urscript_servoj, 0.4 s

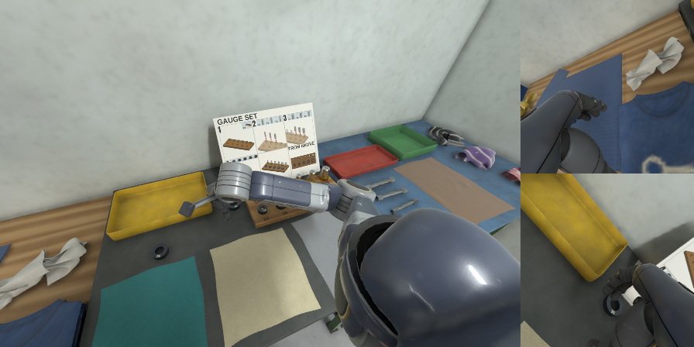R joints 47 64 -79 114 36 -92 53, 481 -165 113, -1 -7 -100, 100 0 -1, 61, tips 15 9 124, 23 85 125, 6 85 125, -10 40 66, -21 39 59. L joints 92 64 -48 114 66 -101 12, 372 442 222, 0 0 -100, -98 -21 0, 96, tips 15 12 123, 21 -106 124, 4 -106 125, -13 -107 122, -28 -104 102. Torso joints 571. Base. Head -34 41. Camera 102 -47 600, 62 -42 -66, -56 -83 0
servoj([0.8281, 1.1125, -1.3843, 1.9953, 0.6274, -1.6065, 0.9280]) # right
rq_move(92) # right
set_thumb([0.015, 0.009, 0.124]) # right
set_index([0.023, 0.085, 0.125]) # right
set_middle([0.006, 0.085, 0.125]) # right
set_ring([-0.010, 0.040, 0.066]) # right
set_little([-0.021, 0.039, 0.059]) # right
servoj([1.6036, 1.1199, -0.8338, 1.9858, 1.1522, -1.7619, 0.2177]) # left
rq_move(0) # left
set_thumb([0.015, 0.012, 0.123]) # left
set_index([0.021, -0.106, 0.124]) # left
set_middle([0.004, -0.106, 0.125]) # left
set_ring([-0.013, -0.107, 0.122]) # left
set_little([-0.028, -0.104, 0.102]) # left
set_torso([0.571])
set_base([0.000, 0.000, 0.0000])
set_head([-0.5969, 0.7234])

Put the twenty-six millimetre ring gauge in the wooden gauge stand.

servoj([0.6130, 1.1303, -1.3695, 1.8913, 0.6058, -1.5989, 1.0094]) # right
rq_move(91) # right
set_thumb([0.015, 0.008, 0.124]) # right
servoj([1.6051, 1.1172, -0.8351, 1.9868, 1.1512, -1.7609, 0.2163]) # left
set_base([0.000, 0.000, 0.0003])
